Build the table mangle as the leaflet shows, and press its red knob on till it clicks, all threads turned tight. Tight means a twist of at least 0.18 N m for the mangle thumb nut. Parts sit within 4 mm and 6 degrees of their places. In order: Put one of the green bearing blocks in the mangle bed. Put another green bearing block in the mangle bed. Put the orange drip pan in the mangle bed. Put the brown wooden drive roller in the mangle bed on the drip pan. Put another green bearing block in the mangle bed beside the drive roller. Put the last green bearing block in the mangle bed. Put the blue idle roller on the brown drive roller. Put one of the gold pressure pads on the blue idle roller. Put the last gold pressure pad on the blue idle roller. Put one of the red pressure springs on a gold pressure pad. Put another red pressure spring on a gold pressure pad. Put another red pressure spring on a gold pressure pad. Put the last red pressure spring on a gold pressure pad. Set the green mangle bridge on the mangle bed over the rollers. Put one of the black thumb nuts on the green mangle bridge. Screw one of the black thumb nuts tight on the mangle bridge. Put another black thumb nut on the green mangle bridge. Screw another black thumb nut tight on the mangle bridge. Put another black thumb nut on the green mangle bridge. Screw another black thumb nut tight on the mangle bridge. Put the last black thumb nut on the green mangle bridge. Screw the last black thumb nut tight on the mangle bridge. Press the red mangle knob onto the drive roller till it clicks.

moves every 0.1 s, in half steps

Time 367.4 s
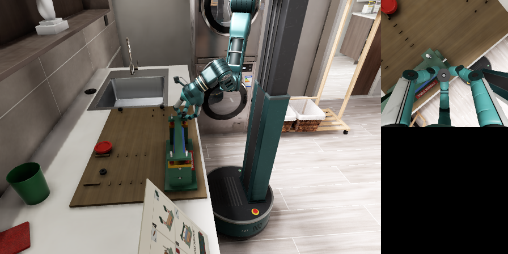C534 R491621461467592523588521542017t500480652i515509652m489507649e546605508

R501496503t501515493i488486492m502492499
R501480503t501515493i488486492m502492499
R501464503t501515493i488486492m504491497
R502454501t501511495i492490495m501493498
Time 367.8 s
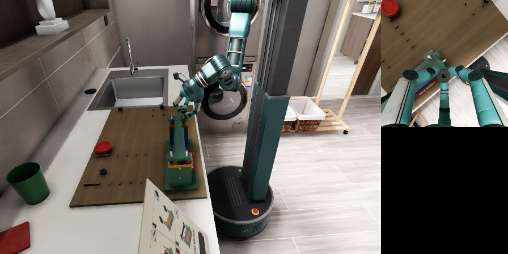C534 R491616462467592524588520543018t500481652i515508652m487508651e546604507

R503458502t501511495i492491495m501493498
R502468501t501512495i492490495m502493498
R500480500t501513494i492490495m502493498
Rt501513494i492490495m502493498
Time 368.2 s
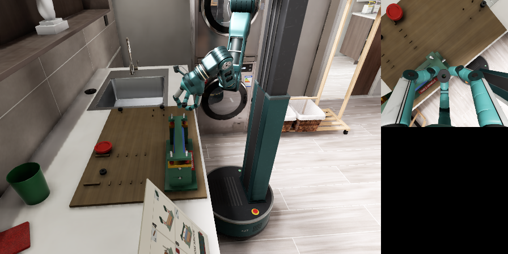C534 R492610462467591524588520543018t500481652i515509652m486508651e544603503

Ri492490495m502493498
Ri492490495m502493498
R500502500i492490495m502493498
R498516499i492490495m502493498
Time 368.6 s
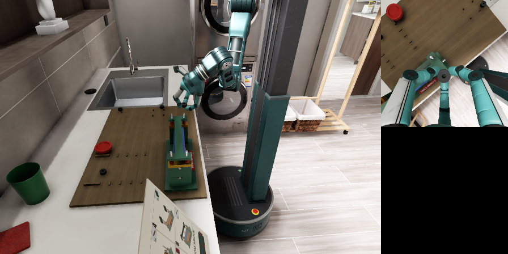C534 R491610462467591524588521543018t500481652i515509652m486508651e544603503

R494530499t501512495i492490495m502493498
R496534500t501512495i492490495m502493498
R498528499t501512495i492490495m502493498
R500520500t501513494i492490494m502492497
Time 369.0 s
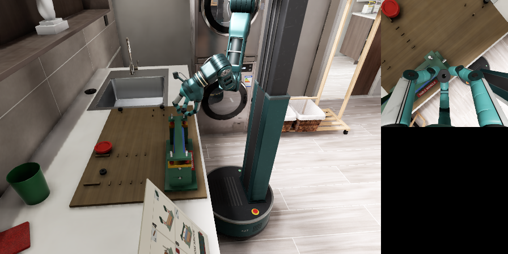C534 R491617461467591524588520543018t500481652i515509652m486508651e545604506

R500514500t501513494i492490494m502492497
R500510500t501512495i492490495m502493498
R500510500t501512495i492490495m502493498
R500510500t501512494i492490495m502493498
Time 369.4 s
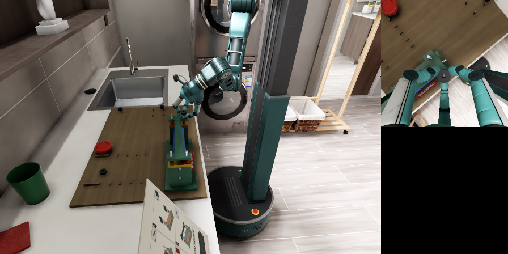C534 R491619461467591524588520543018t500481652i515509652m486508651e546604507

R500510500t501512494i492490495m502492498
Ri492490495m502492498
Rt501511495i491490495m502492498
Rt501513494i490489493m504492497
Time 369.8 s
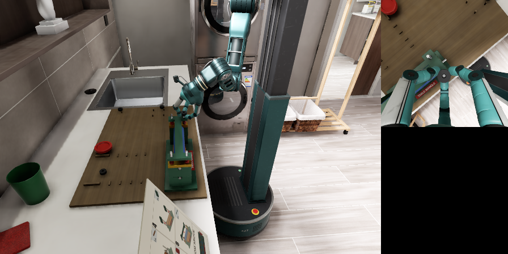C534 R491620461467591524588521543018t500481652i515509652m487508651e546605508

Rt501512495i491490495m502493498
Rt501509496i493493496m502495498
R499502502498500499500t500503499i498497499m500498500
R499500502497500498500t500499500i501500500m499500500
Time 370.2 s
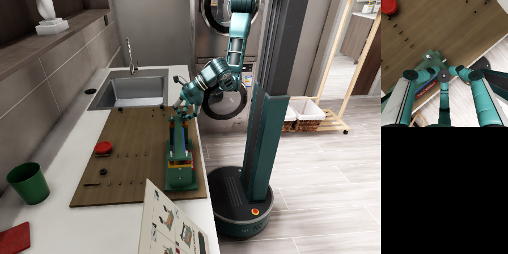C534 R491620461468592523588520543019t500480652i516509652m487508651e546605508

R497500501494500494500t500499500i501501500m499501500
R497500501494500491500t500499500i502501500m498501500
R497500501491500488500t500498499m497502500
R495500501489500484500t500494500i506503500m493504501
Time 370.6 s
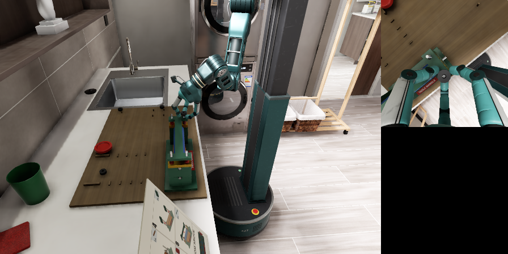C534 R491620461475595518590516541024t500478652i518510652m485509651e545605509

R495498501485500482500t500493500i507504500m489506501
R496498502485500479500t500496500m489507502
R497498501485500479500m490506502
R497498501485500479500m492504502
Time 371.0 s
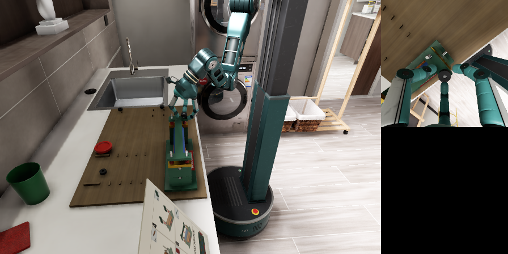C534 R490620461489599507591507540041t500472652i524514652m473516653e541604509

R496498502486502480500m499500500
R496500502489502484500m503498500
R497500501492500490500
Rt500499500
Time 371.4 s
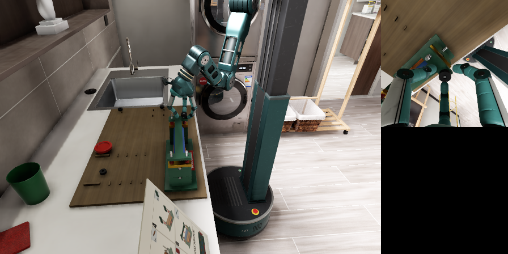C534 R490620461500600499592501539040t500472652i524514653m474515653e537604510

hold
hold
hold
R503500499
R516502489
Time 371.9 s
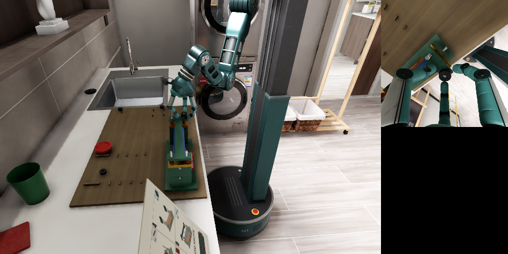C534 R490620461499600499592501539040t500471652i524514653m475514653e537604510

R531504479
R538504483
R535502496
hold
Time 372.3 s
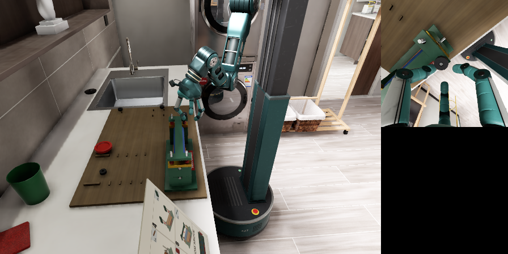C534 R498621458499600499592501539040t500471652i524514653m475514653e541604510

R500500504
R489498510
R488498516
R491500523
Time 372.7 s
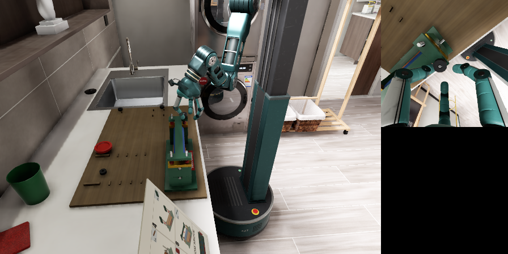C534 R496620460499600499592501540042t500469653i524514653m475514653e541605510

R491500530
R494500536t500504500
R498502541t500507499
R505502538t500510498
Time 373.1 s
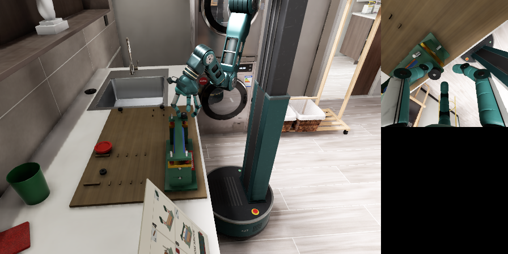C534 R494620466499600499592501540045t500465654i524514653m475514653e541606514

R509502531t500512497
R512500519t500511497
R513500510t500508498
R510500503t500499500
